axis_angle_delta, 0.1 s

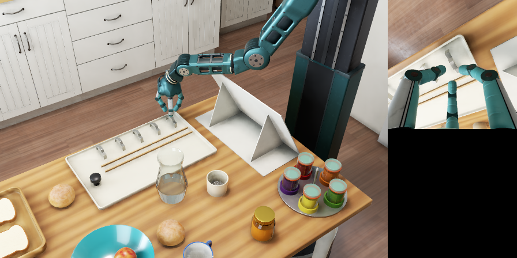R 341 -398 78, 0 0 -100, -36 93 0, 29, tips 0 -23 153, 20 11 153, -20 11 152. Base. Camera 1231 662 1155, -53 -55 -65, -72 69 0

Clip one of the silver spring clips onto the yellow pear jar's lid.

position: 0.1 -0.1 -1.4; gripper: 3.0; thumb: 0.0 -0.1 0.0; index: 0.1 0.0 0.0; middle: 0.0 0.0 0.0
base: 0.0 0.0 0.0
